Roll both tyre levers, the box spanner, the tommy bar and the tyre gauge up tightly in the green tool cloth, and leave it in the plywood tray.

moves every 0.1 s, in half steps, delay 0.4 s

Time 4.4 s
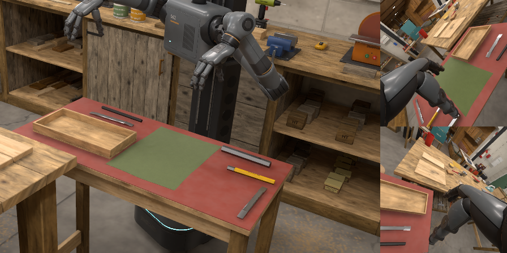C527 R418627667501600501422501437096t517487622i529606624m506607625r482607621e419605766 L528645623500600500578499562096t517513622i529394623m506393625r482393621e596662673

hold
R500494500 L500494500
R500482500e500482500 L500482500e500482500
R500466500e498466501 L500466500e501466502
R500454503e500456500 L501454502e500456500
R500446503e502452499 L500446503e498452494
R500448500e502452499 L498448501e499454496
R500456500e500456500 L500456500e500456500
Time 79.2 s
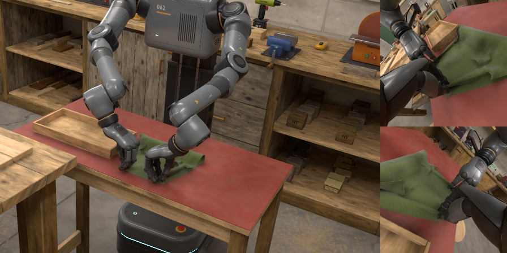C527 R467700573500600499588500452000t517539625i524553625m506550626r487548621e434630667 L495700558500600500587500452000t516463625i524448625m506450626r487452621e546631622

hold
hold
hold
hold
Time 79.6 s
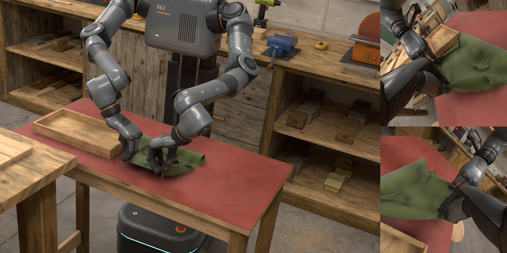C527 R469692575500600500587500451000t517540624i524552625m506550626r487548621e427630669 L497692559500600500588500452000t516462624i524448625m506450626r487452621e554632622

R498498501
hold
hold
hold
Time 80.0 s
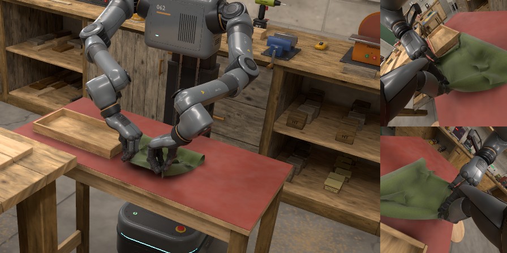C527 R469692574500600500587500451000t517540624i524552625m506550626r487548621e426630669 L497692559500600500588500452000t516462624i524448625m506450626r487452621e555632622

R505482509 L505482509
R512462521 L509462521
R517446533501500502500 L517444533
R522436542 L522432542
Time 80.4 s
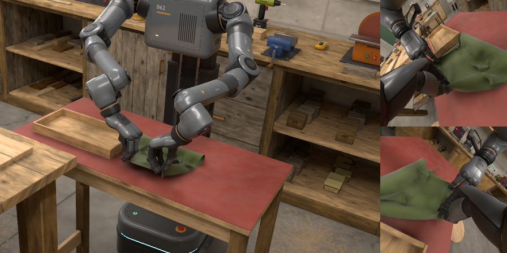C527 R469692574501600500587499451000t517540624i524552625m506550626r487548621e426630669 L496692559500600500588500452000t516462624i524448625m506450626r487452621e555632622

R525434549e451484520 L528434549500502500500
R529442557e454484523 L532442554e573494519
R533454561 L536454561e575492524
R535466567 L538464567502500499500
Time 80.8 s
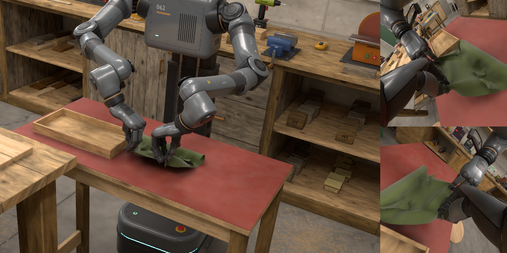C527 R471683579500600500587500451000t517540624i524552625m506550626r487548621e421629671 L499683564500600500588500452000t516462624i524448625m506450626r487452621e563633623

R537478573 L539478572
R539490575 L540490573
R539506575 L542504575
R539518572 L542516572
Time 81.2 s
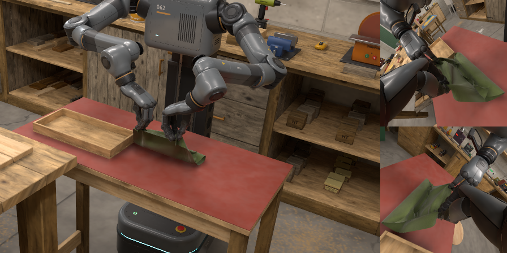C527 R478671592500600500587500451000t517540624i524552625m506550626r487548621e411626676 L506671577500600500587500451000t516462624i524448625m506450626r487452621e580633628

R536532569 L538532567
R534546563 L536546561
R528558552 L531560552
R523568543 L525568542
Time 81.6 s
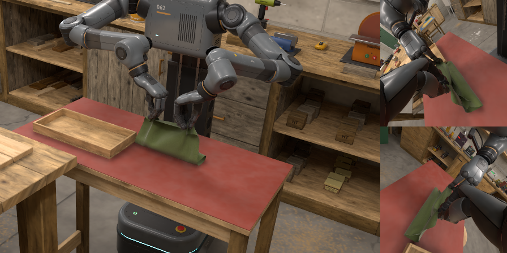C527 R487670608500600500587500451000t517540624i524552625m506550626r487548621e405629682 L515670593500600500587500451000t516462624i524448625m506450626r487452621e595633637

R516576531 L516574528
R509578521 L511578519
R502568509 L505566509
R498550501 L501550502
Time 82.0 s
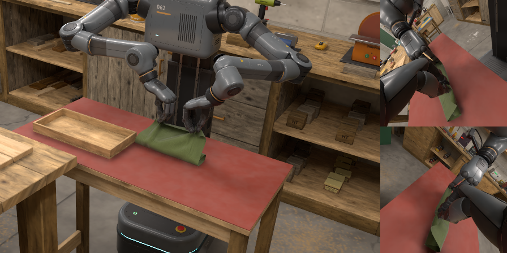C527 R494681620500600500587500451000t517540624i524552625m506550626r487548621e404635687 L522681605500600500587500451000t516462624i524448625m506450626r487452621e606633648

R499526498 L499526498
R500508500 L500508500
hold
hold
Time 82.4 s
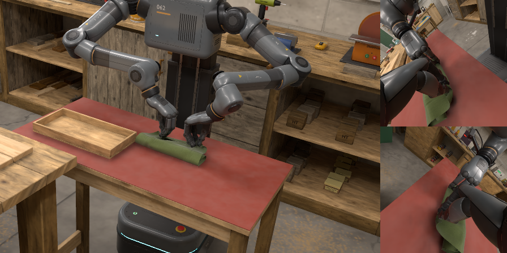C527 R496696624500600500587500452000t517540624i524552625m506550626r487548621e406643691 L524696609500600500587500451000t516461624i524448625m506450626r487452621e608638653

R497500505t504531486i499483493m500490494 L507498499t504470486m500510494
R495502509t502517493i500495497m500501498r499509501 L513498500t503483493i500505497m500499498r499491502
R492502512t500487500i502518501m500519501r498527502 L516500500t501512500i502479502m500482501r498477502
R490502513t501471501i503530501m500532500r497538501 L514500501t501532500i503468500m500466501r496459501
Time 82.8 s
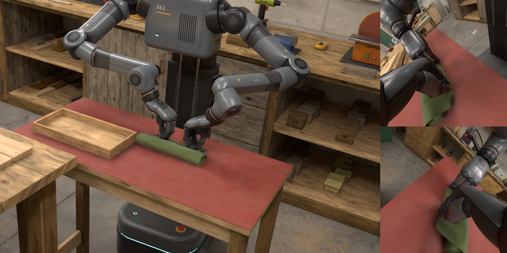C527 R496698624500600500588500452000t517540624i524552625m506550626r487548621e406644692 L524698609500600500587500451000t516461624i524448625m506450626r487452621e607639653

R492500512t501462500i503532499m500534498r497528499 L514500501t501536501m500465499r497468499
R493496511i502518499m500521498 L513496500500498500500t500527499i502483498m500477498r498482498
R491482511500504500500t500487498i501510498m500510498r499508498 L513482500500494500500t500511499i501491499r499494498
R488468510500512500500 L512466498500486500500r500498499e520472509
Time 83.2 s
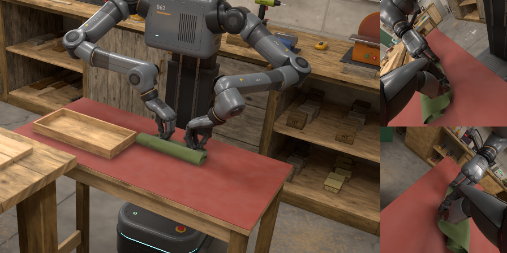C527 R495698626500600500587500452006t516538624i525560626m506560627r486564623e405645693 L526698609500600500587500451007t517462623i525438626m506440626r486438623e608638654

R483456504500530500500 L506456492500470500500
R481454495500546500500r500501500 L501454486500454500500
R486464483500554500500 L490464482500444500500
R491478474500558500500 L482480478500440500500
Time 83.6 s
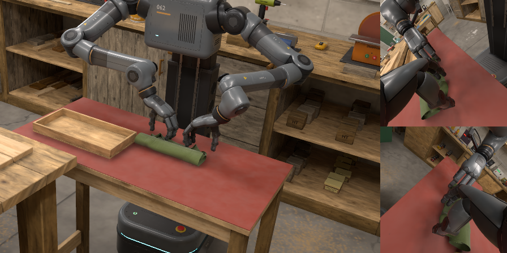C527 R493696628500600500586500449066t517505623i527586625m506588625r484587621e403644696 L529695608500600500589500454066t517495624i527413625m506411625r484411622e610636656

R493486467500560500500e527526495 L477488475500440500500
R493490464499560498500 L475490476501440502500
R496494464497560497500 L472494479501440504500
R499500464499560496500 L468500480502440506500
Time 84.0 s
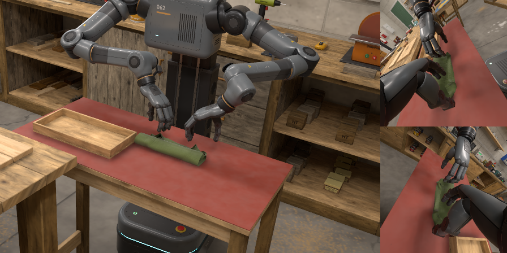C527 R489687627500600500564500423068t517504623i527588625m506589624r484589621e402646700 L528687605500600500599500489068t517495624i527411625m506411625r484411621e615630660

R504504461498560494500 L465504480505440506500
R505508459496558493500 L465506480505442506500e468566506
R505508465496550493500 L470508483505448506500e468564508
R505506472498538494500 L474506488504458505500
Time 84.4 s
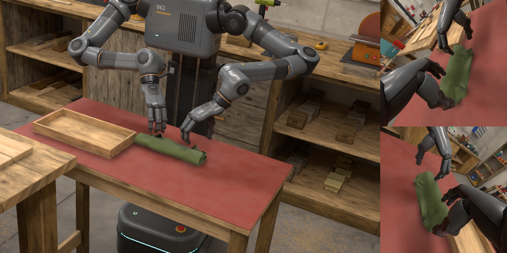C527 R488685619502600500523499403068t517504623i527589625m506589624r484589621e409653698 L523685600499600501594501534068t517495624i527411625m506411625r484411621e616631662

R503504485500520497500 L485504494503478503500
R502502496500506500500
hold
hold
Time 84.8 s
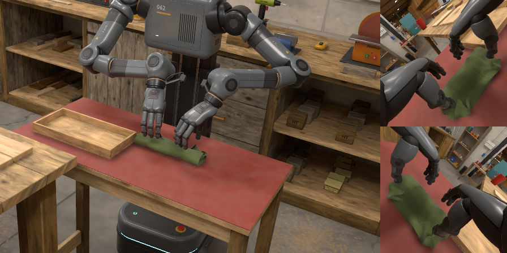C527 R489687612507600497486498401068t517504623i527589625m506589624r484589621e421659695 L516686597494600504576502565068t517495624i527411625m506411625r484411621e611642663

hold
hold
R498514494499500498500 L493514501
R497528490 L487528503
